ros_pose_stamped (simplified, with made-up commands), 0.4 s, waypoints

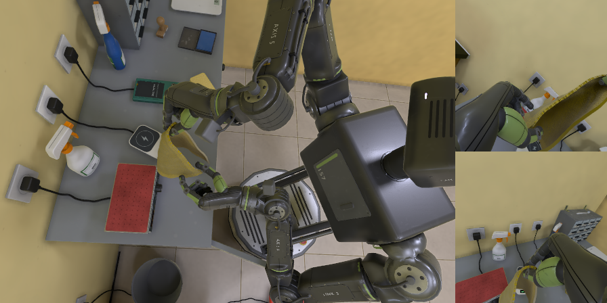R 463 -211 387, 44 7 -90, 42 -90 14, 0, tips 14 38 125, 17 52 126, 6 45 63, -10 43 56, -22 42 51. L 439 -145 239, 40 -90 -17, -91 -40 0, 22, tips 15 -21 124, 15 -72 125, 6 -43 74, -10 -40 66, -21 -39 59. Camera 471 17 861, -21 -29 -93, -94 31 11
right_pose: {position: {x: 0.4631, y: -0.2109, z: 0.3874}, orientation: {x: 0.947, y: 0.227, z: 0.228, w: 0.017}}
right_gripper: {position: 0.0000}
right_thumb: {thumb_x: 0.0142, thumb_y: 0.0383, thumb_z: 0.1254}
right_index: {index_x: 0.0165, index_y: 0.0524, index_z: 0.1259}
right_middle: {middle_x: 0.0061, middle_y: 0.0449, middle_z: 0.0626}
right_ring: {ring_x: -0.0104, ring_y: 0.0430, ring_z: 0.0559}
right_little: {little_x: -0.0218, little_y: 0.0418, little_z: 0.0509}
left_pose: {position: {x: 0.4392, y: -0.1454, z: 0.2392}, orientation: {x: 0.639, y: -0.417, z: 0.542, w: 0.352}}
left_gripper: {position: 0.0216}
left_thumb: {thumb_x: 0.0153, thumb_y: -0.0214, thumb_z: 0.1244}
left_index: {index_x: 0.0153, index_y: -0.0724, index_z: 0.1252}
left_middle: {middle_x: 0.0062, middle_y: -0.0435, middle_z: 0.0743}
left_ring: {ring_x: -0.0097, ring_y: -0.0402, ring_z: 0.0657}
left_little: {little_x: -0.0213, little_y: -0.0392, little_z: 0.0594}

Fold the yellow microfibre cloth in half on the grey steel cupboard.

right_pose: {position: {x: 0.4631, y: -0.2110, z: 0.3875}, orientation: {x: 0.947, y: 0.227, z: 0.228, w: 0.017}}
right_thumb: {thumb_x: 0.0165, thumb_y: 0.0547, thumb_z: 0.1199}
right_index: {index_x: 0.0190, index_y: 0.0372, index_z: 0.1206}
right_middle: {middle_x: 0.0061, middle_y: 0.0449, middle_z: 0.0625}
right_ring: {ring_x: -0.0107, ring_y: 0.0433, ring_z: 0.0556}
right_little: {little_x: -0.0214, little_y: 0.0417, little_z: 0.0509}
left_pose: {position: {x: 0.4391, y: -0.1453, z: 0.2390}, orientation: {x: 0.639, y: -0.417, z: 0.542, w: 0.352}}
left_gripper: {position: 0.0219}
left_thumb: {thumb_x: 0.0154, thumb_y: -0.0211, thumb_z: 0.1244}
left_index: {index_x: 0.0152, index_y: -0.0727, index_z: 0.1251}
left_middle: {middle_x: 0.0062, middle_y: -0.0434, middle_z: 0.0743}
left_ring: {ring_x: -0.0097, ring_y: -0.0396, ring_z: 0.0657}
left_little: {little_x: -0.0210, little_y: -0.0390, little_z: 0.0601}
